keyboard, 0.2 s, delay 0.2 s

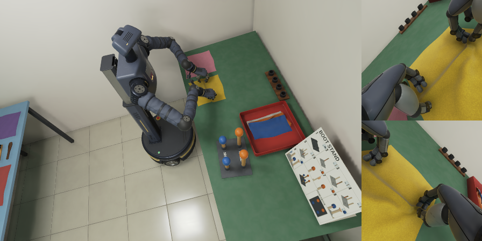R -91 1474 1063, 0 100 0, 93 0 36, 0, tips 17 48 121, 23 61 124, 6 64 124, -10 43 56, -22 42 51. L -128 1475 1238, 1 100 0, -100 1 5, 28, tips 14 -16 124, 23 -63 125, 6 -56 124, -10 -40 65, -22 -39 59. Base. Camera 1489, -18 84 51, 98 21 0

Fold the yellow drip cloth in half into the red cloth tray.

R> middle 0 -1 0 L> a1 r1 x28 thumb 0 -2 -1 index 0 4 -1 middle 0 3 -1 ring 0 0 -1 little 0 0 -1
